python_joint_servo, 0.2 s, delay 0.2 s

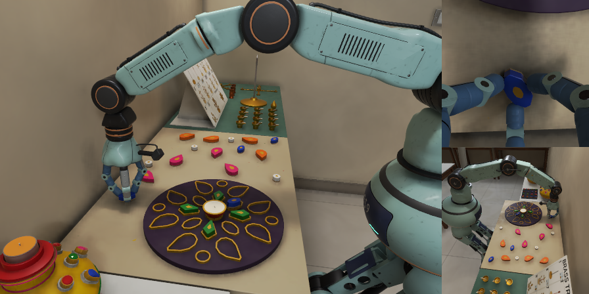R joints -1 61 52 0 58 -55, 645 17 784, 0 1 -100, 56 83 1, 25, tips 0 -20 147, 18 10 148, -18 10 147. Torso joints 249. Base. Camera 350 611 1209, 10 -90 -43, -99 -12 3
arm.servo_j([-0.022, 1.058, 0.913, 0.005, 1.013, -0.962])
arm.gripper.move(0.025)
arm.move_thumb(0.000, -0.020, 0.147)
arm.move_index(0.018, 0.010, 0.148)
arm.move_middle(-0.018, 0.010, 0.147)
torso.move(0.249)
base.move(0.000, 0.000, 0.000)

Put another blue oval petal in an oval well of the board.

arm.servo_j([-0.048, 0.884, 1.154, 0.000, 0.944, -0.989])
arm.gripper.move(0.005)
arm.move_thumb(0.000, -0.012, 0.143)
arm.move_index(0.005, 0.003, 0.141)
arm.move_middle(-0.006, 0.003, 0.141)
